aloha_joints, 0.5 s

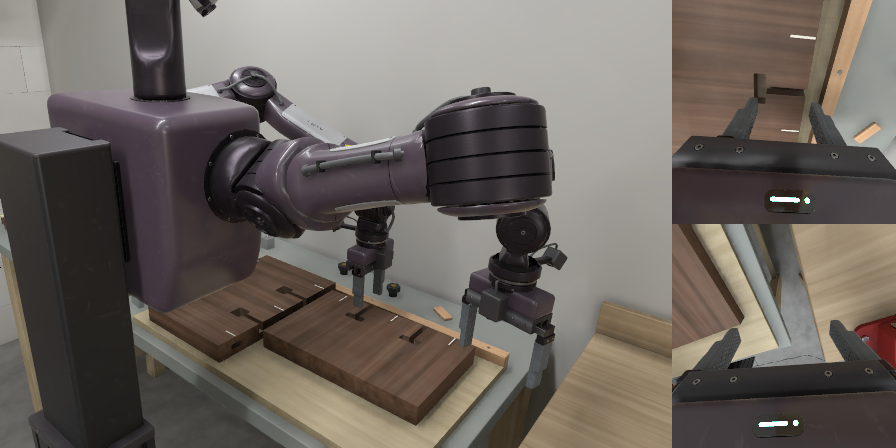R joints 36 115 -44 126 -76 14 126, 284 -456 178, -4 1 -100, -25 -97 0, 110. L joints 103 -12 -121 75 -60 21 -90, 458 -102 82, 0 0 -100, 100 2 0, 63. Torso joints 791. Base. Camera -385 -675 630, 73 58 -35, 63 -78 3
[1.799, -0.209, -2.114, 1.310, -1.046, 0.362, -1.568, 0.57, 0.631, 1.999, -0.768, 2.194, -1.327, 0.240, 2.194, 1.00, 0.791, 0.000, 0.000, 0.000]

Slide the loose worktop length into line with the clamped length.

[1.798, -0.210, -2.115, 1.308, -1.045, 0.362, -1.569, 0.57, 1.009, 1.857, -1.183, 2.351, -1.377, 0.042, 2.268, 1.00, 0.791, 0.000, 0.000, 0.000]
